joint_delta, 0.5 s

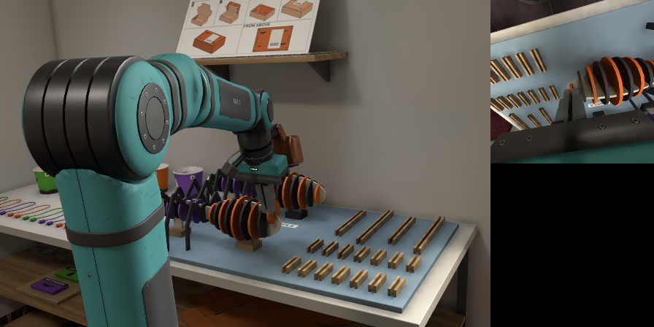R joints -18 -11 113 -5 64 19, 571 152 126, 25 0 -97, -2 100 0, 4. Camera -346 -433 475, 80 56 -22, 56 -83 -6

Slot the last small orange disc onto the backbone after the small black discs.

R501503526499470501496
